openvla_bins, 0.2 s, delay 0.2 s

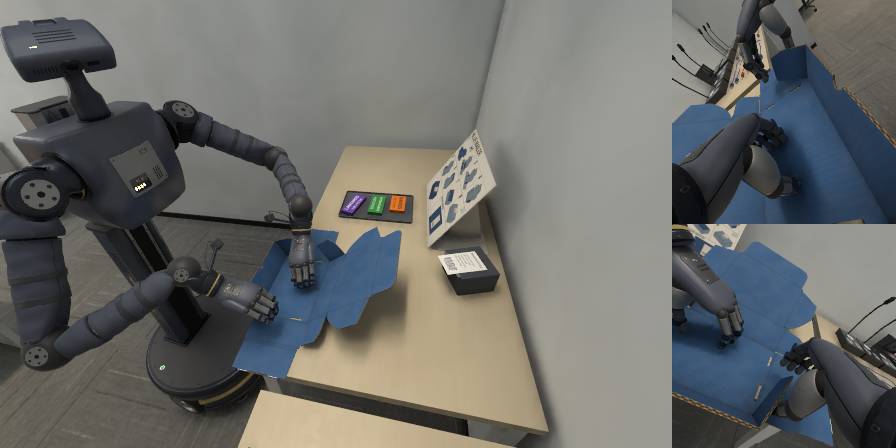R -195 225 804, 32 67 67, 92 -6 -38, 52, tips 12 12 124, 21 80 125, 4 80 125, -12 81 122, -28 83 109. L -108 164 943, 12 79 60, 9 -61 79, 56, tips 16 -10 124, 21 -80 125, 4 -83 125, -12 -83 122, -27 -85 109. Base. Camera 721, -6 -78 -62

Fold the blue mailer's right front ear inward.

127 122 150 132 115 139 137 129 128 128 128 128 128 128 128 128 128 128 128 128 128 128 128 128 128 128 128 128 158 128 128 128 128 128 128 128 128 128 128 128 128 128 128 128 128 128 128
